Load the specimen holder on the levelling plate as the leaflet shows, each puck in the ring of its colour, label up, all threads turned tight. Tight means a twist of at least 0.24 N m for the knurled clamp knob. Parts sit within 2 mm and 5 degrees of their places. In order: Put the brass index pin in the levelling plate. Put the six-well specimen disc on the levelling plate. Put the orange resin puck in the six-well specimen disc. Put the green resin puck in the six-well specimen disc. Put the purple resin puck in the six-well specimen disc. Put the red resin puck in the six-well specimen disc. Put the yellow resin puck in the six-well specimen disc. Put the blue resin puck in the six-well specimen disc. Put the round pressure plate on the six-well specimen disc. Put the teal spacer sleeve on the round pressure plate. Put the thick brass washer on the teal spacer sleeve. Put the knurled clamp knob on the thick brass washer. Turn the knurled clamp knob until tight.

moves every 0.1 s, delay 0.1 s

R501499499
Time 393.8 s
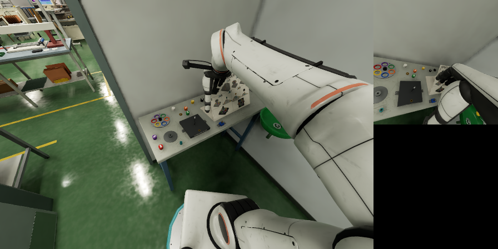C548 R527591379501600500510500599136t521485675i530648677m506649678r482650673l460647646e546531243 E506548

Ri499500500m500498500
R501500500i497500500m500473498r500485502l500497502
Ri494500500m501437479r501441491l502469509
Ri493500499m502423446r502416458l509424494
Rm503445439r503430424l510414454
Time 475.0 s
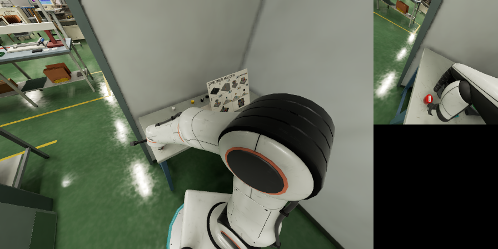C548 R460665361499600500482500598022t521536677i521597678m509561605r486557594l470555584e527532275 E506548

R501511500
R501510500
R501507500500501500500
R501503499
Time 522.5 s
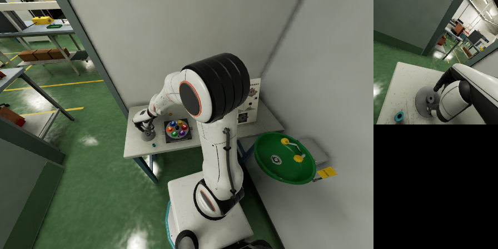C552 R436668369500600499406500533024t521535677i522598678m509562606r486557594l470555585e512534301 E484552

R501507499
R501503499
hold
hold
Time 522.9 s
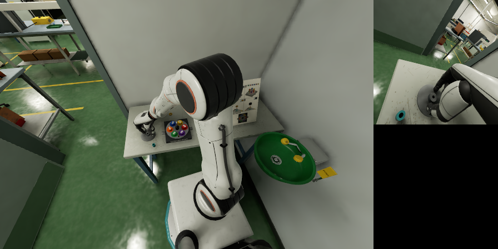C552 R437672369500600499405500533024t521535677i522598678m509562606r486557594l470555585e511535302 E484552

hold
Rt500504500i500496500
Rt500506500i500493500
hold
Rt500505500i500493500
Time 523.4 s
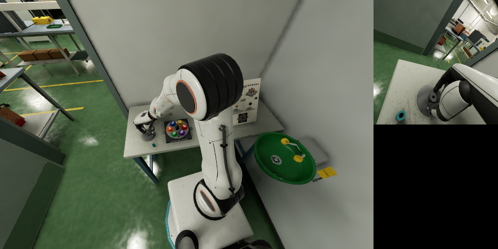C552 R436672369500600500406500533019t521538677i522595679m509562606r486557594l470555585e511535302 E484552

Rt500504500i500493500
Rt500504500i501493500
Rt500504500i501493500
Rt500504499i501494498m500500499l501500499
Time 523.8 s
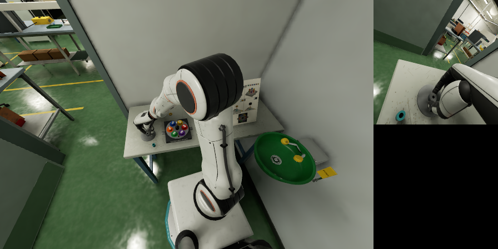C552 R436672369500600500406500533010t522543677i522588679m509562606r486557594l470555585e511535302 E484552

Rt501511496i502487495m500500496r500500497l501501497
Rt502519494i503480493m500499495r500500496l501501496
Rt502520494i503480493m500500495r500500496
Rm500500495r500500496l501501496
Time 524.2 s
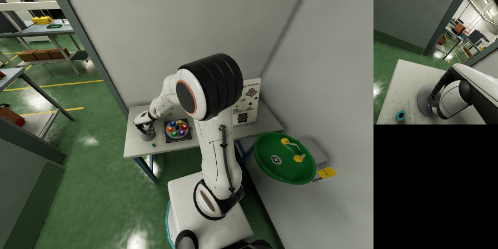C552 R436672369500600499406500533008t522544676i523585678m509561602r486557590l470556582e511535302 E484552

Rt502520494m500500496r500500496
Rm500500496r500501496l501501497
Rm500500496r500501496l500501497
R501497500
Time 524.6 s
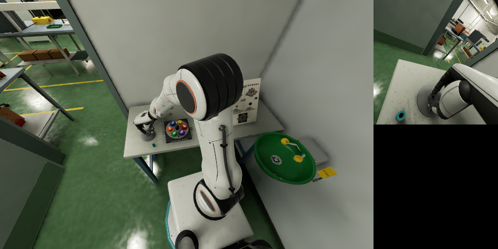C552 R436672369500600500406500533008t522544676i523585678m509562596r486558586l470557578e511535302 E484552

R501490500m500500496r500501496l500501497
R502480499m500500496r500501496l500501497
R504467500
R509458501500499500500m500501497r499502498l500501498
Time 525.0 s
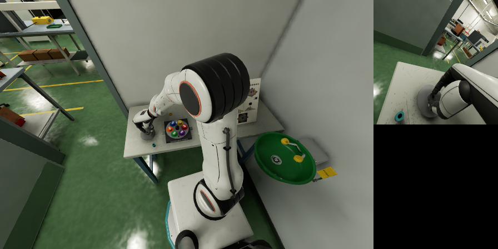C552 R437666369500600500406500533008t522544676i523585678m509562591r486559581l469559574e513534300 E484552

R521458503500498500500
R533465505500497500500
R542475507499496500500
R547483507499495499500
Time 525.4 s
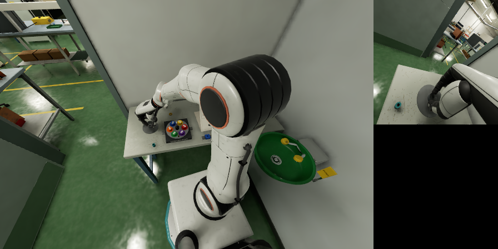C552 R447650371499600501404499530009t522544676i523585678m509563589r486560580l469560573e521530290 E484552

R549488508499495499500
R549490508499495499500
R548492508499495499500
R546492508500495499500
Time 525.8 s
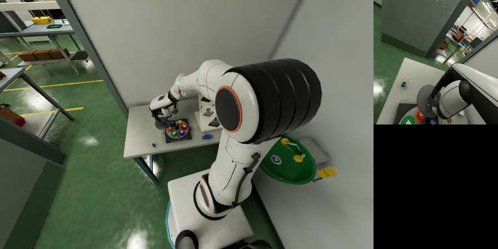C552 R468645374499600500403499522009t522544676i523585678m509563589r486560580l469560573e526529286 E484552

R539493507500496499500
R532496505499497498500
R522500503499498498500
R513502502
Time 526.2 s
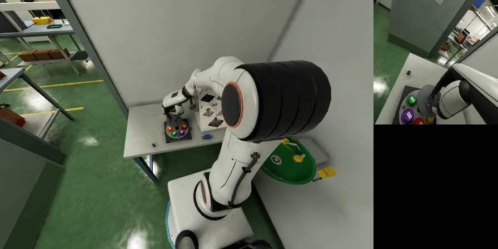C552 R483643377499600501402499517009t522544676i523585678m509563589r486560580l469560573e528529286 E484552

hold
R502500500
hold
hold
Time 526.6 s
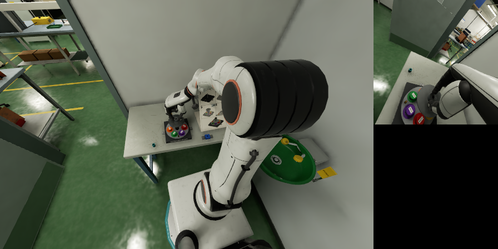C552 R485644377500600500401500517009t522544676i523585678m509563589r486560580l469560573e529529287 E484552

hold
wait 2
R501500499
R501502499499500500500
R501503500498500500500
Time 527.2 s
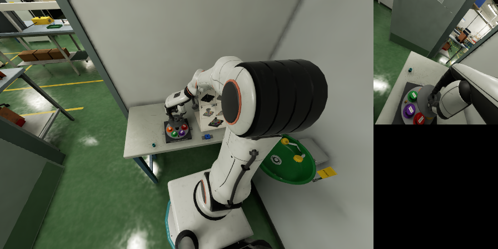C552 R485644377500600500401500517009t522544676i523585678m509563589r486560580l469560573e529529287 E484552

R501504500
R501504500
R500503499
R500503499
